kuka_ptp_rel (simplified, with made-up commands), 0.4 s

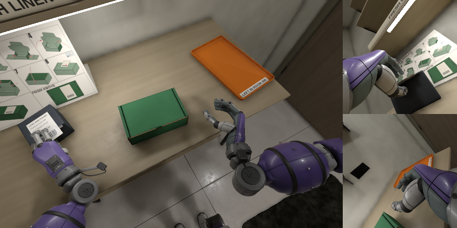R joints 42 48 -86 128 135 98 2, 415 -158 1033, 92 34 -18, 35 -94 0, 37, tips 15 21 124, 21 72 126, 4 73 125, -13 73 121. L joints 35 50 -62 87 -65 -68 125, 548 358 979, 84 35 -42, -39 -16 -91, 32, tips 15 -23 124, 24 -70 126, 6 -71 125, -10 -40 66. Torso joints 528. Base. Camera 213 61 1500, 44 -17 -88, -39 -92 -1

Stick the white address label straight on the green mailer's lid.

L: PTP_REL {A1 0.06, A2 -0.07, A3 0.02, A4 -0.15, A5 -0.01, A6 0.09, A7 0.03}
L: GRIP(21.7)
L: SET_thumb({thumb_x -0.4, thumb_y -5.7, thumb_z 0.5})
L: SET_index({index_x -0.1, index_y 6.4, index_z 0.2})
L: SET_middle({middle_x 0.0, middle_y 4.2, middle_z 0.9})
